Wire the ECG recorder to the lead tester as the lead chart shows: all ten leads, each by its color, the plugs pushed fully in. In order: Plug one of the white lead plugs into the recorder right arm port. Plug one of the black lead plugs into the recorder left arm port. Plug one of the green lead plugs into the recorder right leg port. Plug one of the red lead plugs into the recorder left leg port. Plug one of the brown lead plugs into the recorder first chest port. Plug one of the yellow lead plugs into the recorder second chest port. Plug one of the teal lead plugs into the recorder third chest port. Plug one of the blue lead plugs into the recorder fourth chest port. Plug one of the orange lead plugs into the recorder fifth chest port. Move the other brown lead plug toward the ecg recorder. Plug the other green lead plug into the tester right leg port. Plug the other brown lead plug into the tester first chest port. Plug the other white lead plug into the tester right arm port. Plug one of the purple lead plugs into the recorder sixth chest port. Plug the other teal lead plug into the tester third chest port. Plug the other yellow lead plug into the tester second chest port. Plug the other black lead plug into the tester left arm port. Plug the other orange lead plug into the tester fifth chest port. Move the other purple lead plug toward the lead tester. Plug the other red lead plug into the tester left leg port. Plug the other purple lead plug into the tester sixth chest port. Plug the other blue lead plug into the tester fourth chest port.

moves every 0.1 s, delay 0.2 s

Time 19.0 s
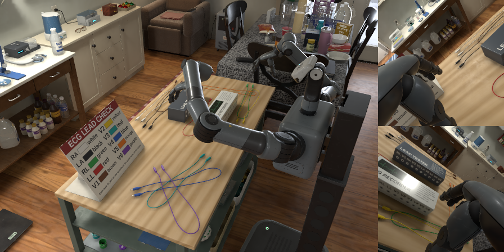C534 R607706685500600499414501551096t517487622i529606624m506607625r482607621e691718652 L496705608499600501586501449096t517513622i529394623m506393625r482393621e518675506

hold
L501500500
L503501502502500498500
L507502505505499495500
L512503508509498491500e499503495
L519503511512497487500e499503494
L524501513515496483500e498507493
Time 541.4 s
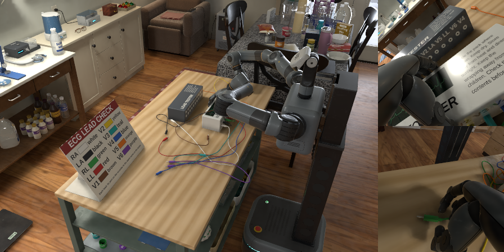C534 R600772768528595516523510403011t517527608i526566609m506544575r487540566e634704723 L550758685500600501591500459096t517511622i530388619m506389623r482388618e543700587

L516490492500499500500
L518491492
R503498499 L517491493
L515491494500500500500
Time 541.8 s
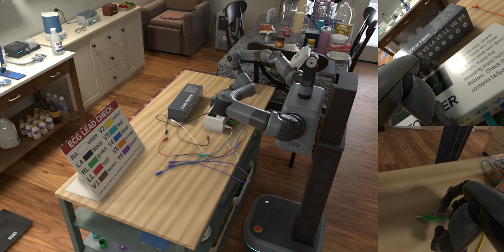C534 R600772768528595517523510403011t517527608i526566609m506544575r487540566e634704723 L553757682500600500592500461096t518509623i530386619m506387623r481387618e543700586

L511491495
L509491497
L505494499
L503497500
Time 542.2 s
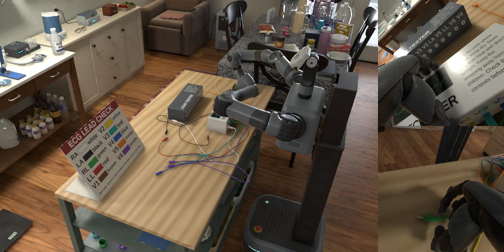C534 R600772768528595517523510403011t517527608i526566609m506544575r487540566e634704723 L557757680500600500592500461096t518509623i530386619m506387623r481387618e543700586

R502499498 L502497500
L502497500500500500500
hold
R500499500
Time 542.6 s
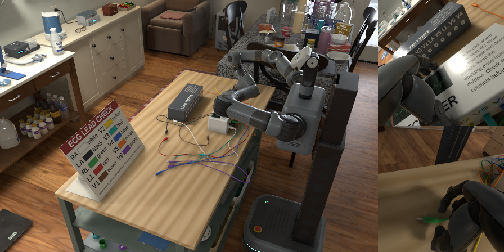C534 R601772767528595517523510403011t517527608i526566609m506544575r487540566e635704723 L557758680500600501592500462096t518509622i530386619m506388623r481387618e543700586

hold
R500499499
L501499499500500500500
hold
hold
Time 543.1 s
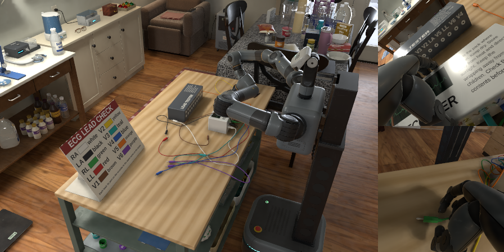C534 R600772767528595517523510403011t517527608i526566609m506544575r487540566e634704723 L557758680500600501592500462096t518509622i530386619m506388623r481387618e543700586

hold
L500500499500500500500
hold
Lt501472503i499517505r500504501
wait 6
Lt500485503i500508503m500506501r500502501
Lt500499500i500501500m500501500r500501500
Lt500501500i500499500m500499500r500499499
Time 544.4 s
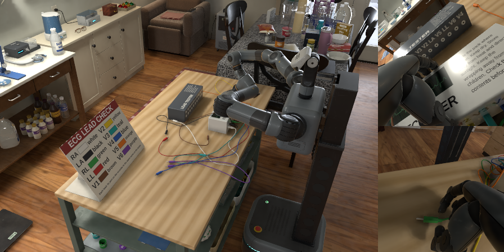C534 R601772767528595517523510403011t517527608i526566609m506544575r487540566e634704723 L557758680500600501592500462096t518511622i530386619m506387622r481387618e543700586

Lt500501499i500499499m500499499r500498499
Lt500501499i500499499m500498499r500497498
Lt500502498i500498498m500498498r500497498
L500499500t499512496i501492494m500491493r499492495
Lt499514495i501491493m500492494r499494496
Lt499512495i501495496
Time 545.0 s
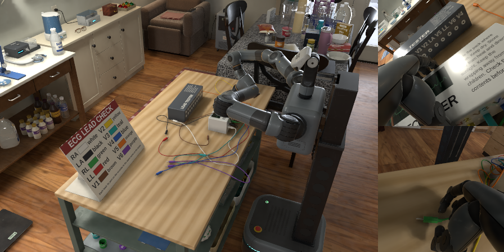C534 R601772767528595517523510403011t517527608i526566609m506544575r487540566e634704723 L557758680500600501592500462096t518512621i530384617m506385621r481384616e543700586

Li500500501m500499499
Lt500503498i500503503
Lt500502499
hold
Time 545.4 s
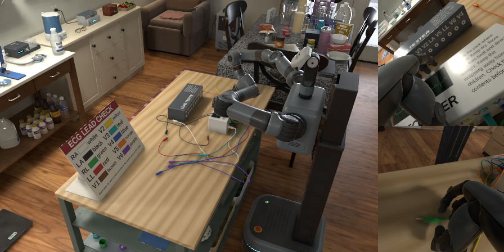C534 R601772767528595517523510403011t517527608i526566609m506544575r487540566e634704723 L557758680500600501592500462096t517527615i531376612m506377615r480378612e543700586

hold
L501498500
L501493500
L502488500500501500500
L501482500
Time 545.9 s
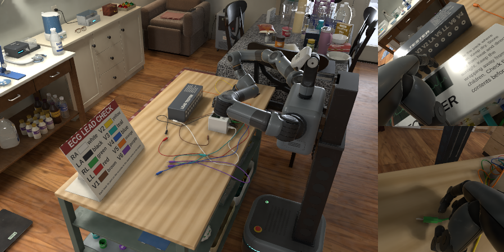C534 R601772767528595517523510403011t517527608i526566609m506544575r487540566e634704723 L557757680500600501592500462096t517528614i531379614m506378615r480378612e543700586

L500477500
L499471500
L500468500
L500469500e503484499
